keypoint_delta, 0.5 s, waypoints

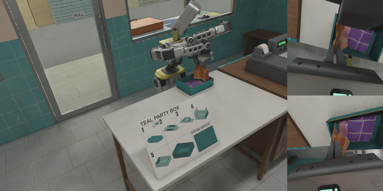R 410 728 1480, 11 97 21, -84 21 -50, 2. L 369 728 1554, 31 94 -13, -85 21 -49, 9. Base. Camera 1732, -6 54 84, 99 10 0

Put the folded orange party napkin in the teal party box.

R500518500506498504514498509 L501518500513497508504497504 B500500500
